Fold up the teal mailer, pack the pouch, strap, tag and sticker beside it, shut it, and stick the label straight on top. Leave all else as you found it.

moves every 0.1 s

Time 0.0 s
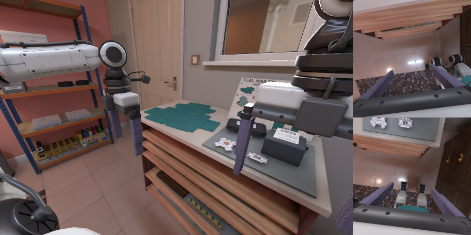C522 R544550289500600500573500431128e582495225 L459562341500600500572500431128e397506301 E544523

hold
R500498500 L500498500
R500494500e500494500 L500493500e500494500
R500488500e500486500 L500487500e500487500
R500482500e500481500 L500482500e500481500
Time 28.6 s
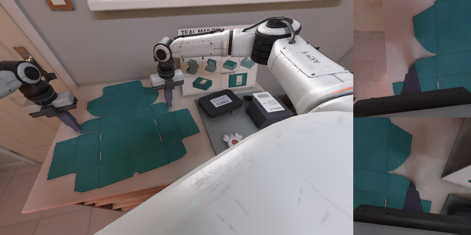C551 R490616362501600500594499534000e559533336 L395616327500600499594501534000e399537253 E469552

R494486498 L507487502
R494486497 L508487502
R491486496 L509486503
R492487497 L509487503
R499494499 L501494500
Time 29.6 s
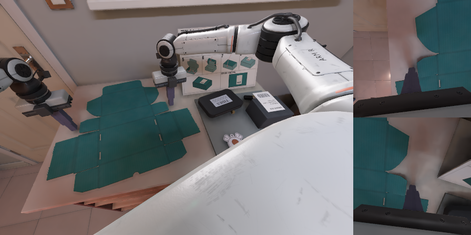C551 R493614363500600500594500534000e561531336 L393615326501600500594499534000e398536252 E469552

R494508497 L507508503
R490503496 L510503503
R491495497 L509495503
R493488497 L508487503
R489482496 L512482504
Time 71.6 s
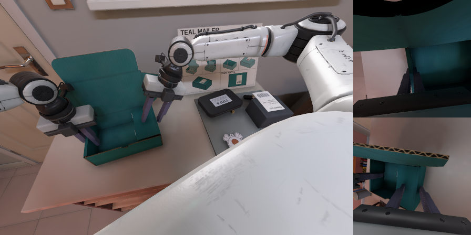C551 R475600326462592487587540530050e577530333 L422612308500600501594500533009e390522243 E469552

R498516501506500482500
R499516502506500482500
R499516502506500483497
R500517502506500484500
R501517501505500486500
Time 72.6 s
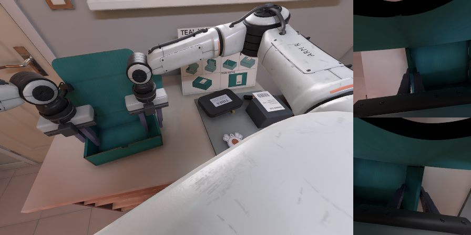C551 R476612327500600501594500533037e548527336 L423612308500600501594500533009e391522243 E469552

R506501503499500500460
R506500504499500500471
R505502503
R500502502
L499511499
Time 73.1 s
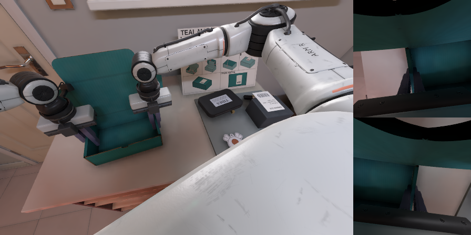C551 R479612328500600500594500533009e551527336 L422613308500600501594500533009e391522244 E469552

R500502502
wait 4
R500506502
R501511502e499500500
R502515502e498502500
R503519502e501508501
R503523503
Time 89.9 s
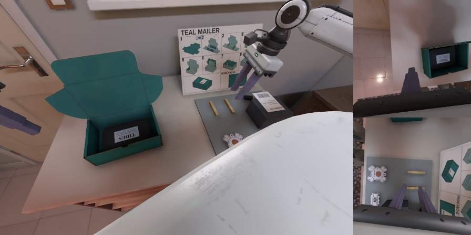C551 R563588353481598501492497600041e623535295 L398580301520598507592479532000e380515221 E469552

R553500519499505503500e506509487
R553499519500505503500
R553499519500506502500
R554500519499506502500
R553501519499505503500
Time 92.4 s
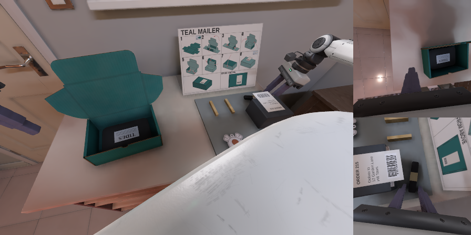C551 R610613372471596504511499599041e623536296 L398580301520598507592479532000e380515221 E469552

hold
hold
R500500500500500500497
hold
R500500500500500500497
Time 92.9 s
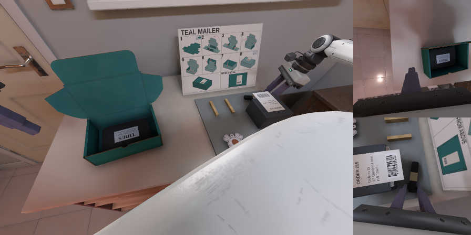C551 R610613372471596504511499599036e623536296 L398580301520598507592479532000e380515221 E469552

hold
R500500500500500500497
hold
R500500500500500500497
hold
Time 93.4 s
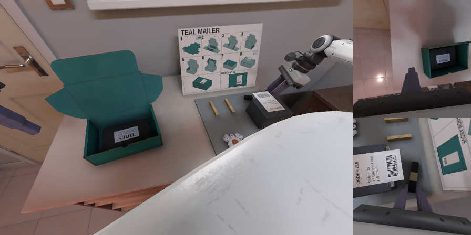C551 R610613372471596504511499599027e623536296 L398580301520598507592479532000e380515221 E469552

R500500500500500500497
hold
R500500500500500500497
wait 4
R501495500
R502490500
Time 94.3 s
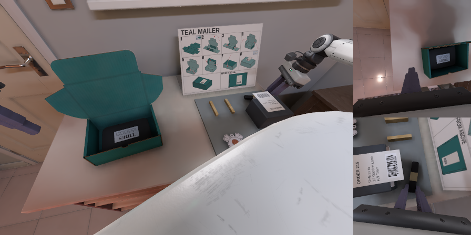C551 R610612372471596504511499599024e623536295 L398580301520598507592479532000e380515221 E469552

R501484502
R500478505
R502471506
R505466503
R503464498
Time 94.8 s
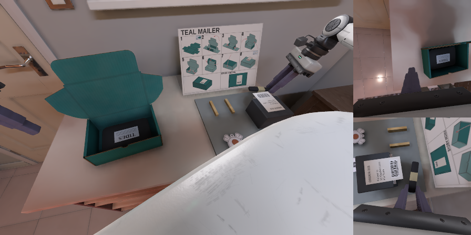C551 R611599374471596504511499599024e622535296 L398580301520598507592479532000e380515221 E469552

R495465494499502500500e502504496 Le500499500
R475477487499507500500
R455491482500511500500
R447498479500513500500
R444499479500514501500
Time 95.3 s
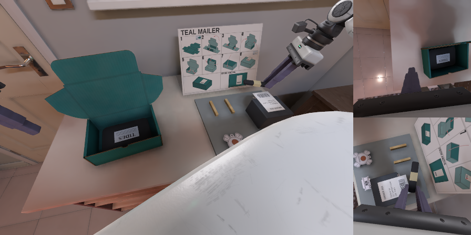C551 R595588366473596509526499597024e626539288 L398580301520598507592479532000e380515221 E469552

R444501479499514502500
R444501479499514502500e501504496
R444500479499513501500e500501501
R443500478499513501500e497498508
R443501478499514501500
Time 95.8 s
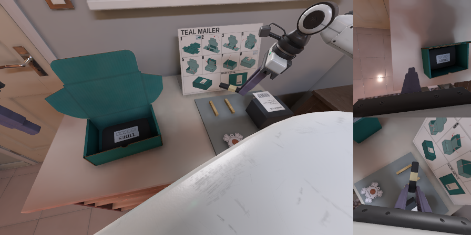C551 R564588354476596515551499586024e627539287 L398580301520598507592479532000e380515221 E469552

R444500479500513501500
R445501478500513501500
R445501478499514501500
R445500479499514501500
R445500479499513501500
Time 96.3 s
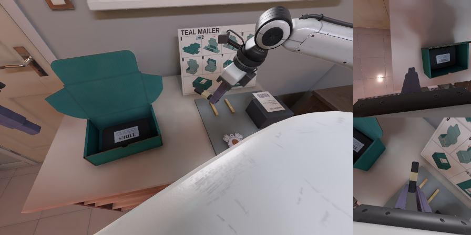C551 R534588343481596522572499570024e617532304 L398580301520598507592479532000e380515221 E469552

R445500478500513501500e458480546
R446500478500513501500e451477544
R446499479500511502500
R446500478499509501500
R445501477499508501500
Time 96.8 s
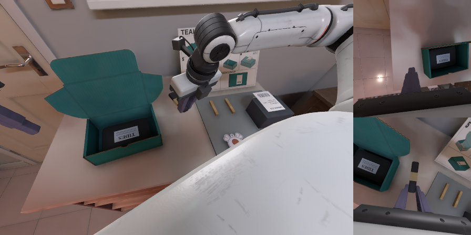C551 R504588330486596525585499552024e587521328 L398580301520598507592479532000e380515221 E469552

R445501477500507501500
R446500477500507501500e430488513
R446500477500507501500e430489505
R445500477500507501500e432494499
R447502477499507501500e436498493
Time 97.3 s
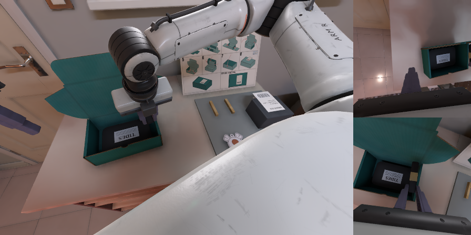C551 R473588317489596527592499540024e547515333 L398580301520598507592479532000e381515221 E469552

R453509480500506501500e445502490
R462518484500504501500e456509490
R479526491500502501500e475514495
R494531498e491516500
R500529501
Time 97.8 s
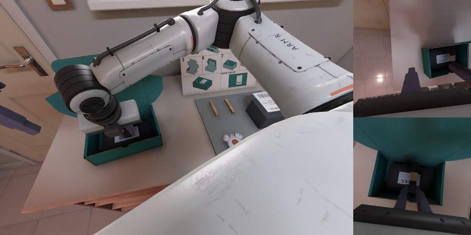C551 R457600310491596528595499533024e526520329 L398580301520598507592479532000e381515221 E469552

R501524501
R500517500
R500512500
R500506500
hold
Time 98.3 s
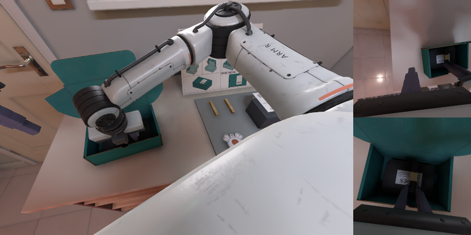C551 R457608310491596528594500533025e525525330 L398580301520598507592479532000e380515221 E469552

hold
hold
hold
R500500500500500500512
hold
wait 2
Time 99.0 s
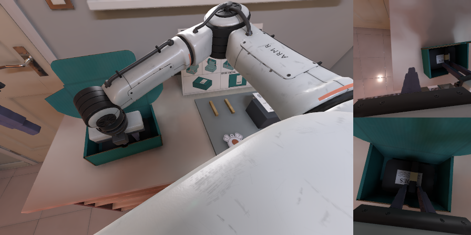C551 R457608310491596528594500533036e526525330 L398580301520598507592479532000e380515221 E469552

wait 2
R500499500
R500491500
R500480500
R501468501
R505462503500500500540e511477500
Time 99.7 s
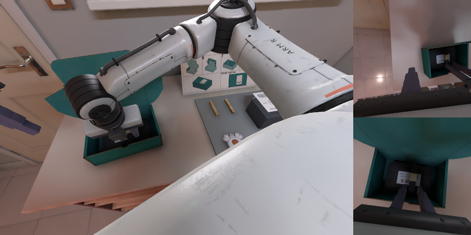C551 R457600310490596528594500533036e527521330 L398580301520598507592479532000e381515221 E469552

R519466509499501500540
R535475516499501500540
R546487522499500499531
R552496524498501499500
R553500525e563503503
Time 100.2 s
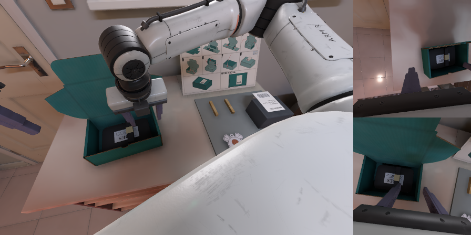C551 R477588320491596526595501532076e551516334 L398580301520598507592479532000e380515221 E469552

R554501525499501499500e564504497
R554501524498501499500e564508491
R555501522497501498500e562512486
R556500511496502498500e559511480
R557501498494503498500
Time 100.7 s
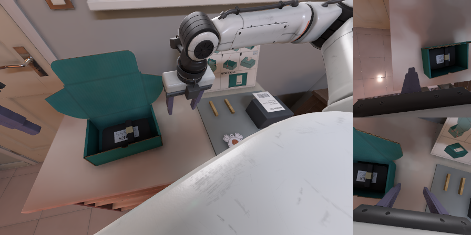C551 R507589331492597521595501531078e587521327 L398580301520598507592479532000e380515221 E469552

R557500484492504497500
R555500474490505497500
R554500471489505497500
R554501470488505496500
R553504470488505496500
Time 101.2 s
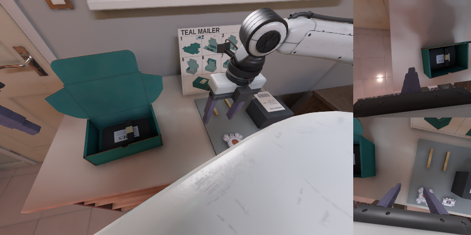C551 R538589318497600503597502522078e614530308 L398580301520598507592479532000e380515221 E469552

R549509473490505497500
R537519483494503498500
R524527493497501498500
R513527499e506507485
R507520500
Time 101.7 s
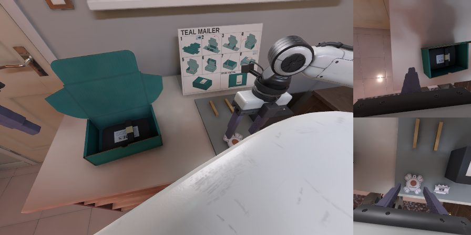C551 R556600310500600493598502518078e626538288 L398580301520598507592479532000e380515221 E469552

R503510501
R501503500
hold
R500500500
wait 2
R500507500
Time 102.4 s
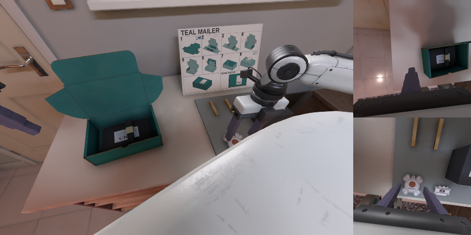C551 R557603310500600493598501518078e626539287 L398580301520598507592479532000e380515221 E469552

R501514499500499500500
R501519498500498501500
R500521498
R500518498
R500512498
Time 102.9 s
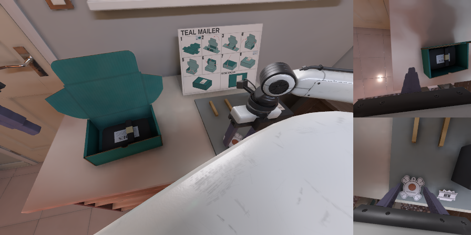C551 R557612309499600493598502520078e627538286 L398580301520598507592479532000e380515221 E469552

R500506499
hold
hold
R500499500500500500497
hold
hold
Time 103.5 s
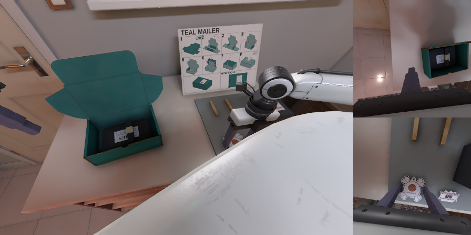C551 R557614309499600493598502520078e627538286 L398580301520598507592479532000e380515221 E469552

hold
R500500500500500500497
hold
R500500500500500500497
hold
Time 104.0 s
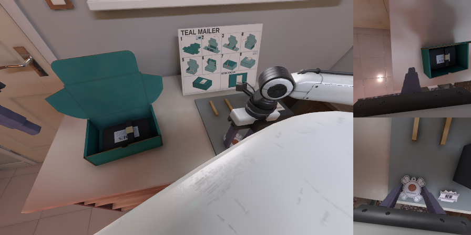C551 R557614309499600493598502520069e627538286 L398580301520598507592479532000e380515221 E469552

R500500500500500500497
hold
R500500500500500500497
hold
hold
hold
